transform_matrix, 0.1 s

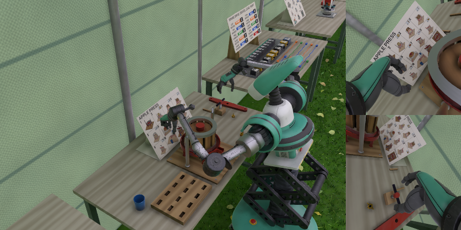R 523 -253 188, 0 1 -100, 70 72 0, 68, tips 15 5 125, 23 88 126, 6 88 126, -10 40 66, -21 39 60. L 559 334 217, 0 0 -100, -91 42 0, 42, tips 15 -18 124, 24 -75 125, 6 -75 125, -10 -40 66, -21 -39 60. Base. Camera -320 1470 1309, 50 -65 -57, -81 -58 -4
right matrix: -0.718 0.696 -0.001 0.523 0.696 0.718 0.005 -0.253 0.004 0.003 -1.000 0.188; gripper: 0.068; thumb: 0.015 0.005 0.125; index: 0.023 0.088 0.126; middle: 0.006 0.088 0.126; ring: -0.010 0.040 0.066; little: -0.021 0.039 0.060
left matrix: -0.423 -0.906 0.000 0.559 -0.906 0.423 -0.001 0.334 0.001 0.000 -1.000 0.217; gripper: 0.042; thumb: 0.015 -0.018 0.124; index: 0.024 -0.075 0.125; middle: 0.006 -0.075 0.125; ring: -0.010 -0.040 0.066; little: -0.021 -0.039 0.060
base: 0.000 0.000 0.000

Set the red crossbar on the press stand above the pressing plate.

right matrix: -0.833 0.554 -0.002 0.532 0.554 0.833 0.005 -0.283 0.005 0.003 -1.000 0.171; index: 0.023 0.089 0.126; ring: -0.010 0.040 0.065
left matrix: -0.423 -0.906 -0.001 0.559 -0.906 0.423 0.000 0.334 0.000 0.000 -1.000 0.217; gripper: 0.041; thumb: 0.015 -0.019 0.124
